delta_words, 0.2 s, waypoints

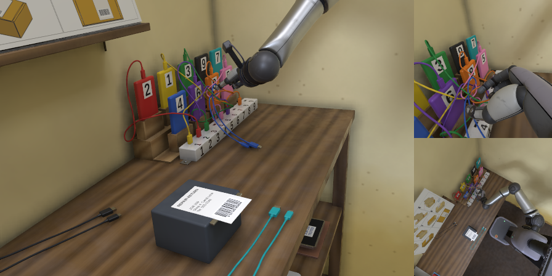R 21 259 1006, -75 51 42, 47 -4 88, 15, tips 13 20 104, 13 58 105, 6 36 62, -8 34 56. Base. Camera 419, -3 38 93, 100 8 0

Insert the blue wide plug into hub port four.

R down 12 near 6 tipnear 6 tipright 10 close 11t500509497i501489498m500500499r500500499 B500501500
